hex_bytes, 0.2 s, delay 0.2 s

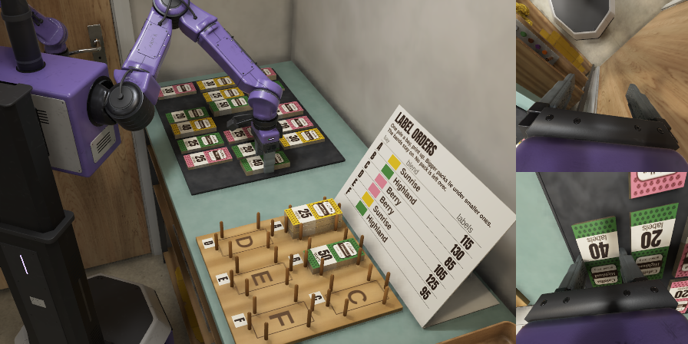R 18 952 1264, 0 100 -1, -33 1 94, 57. L -593 896 1531, 0 100 0, -84 0 55, 94. Base. Camera 1831, 0 62 79, 100 0 0

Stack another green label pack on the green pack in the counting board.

7F276B6628008008007FC800800800800800800000800800800
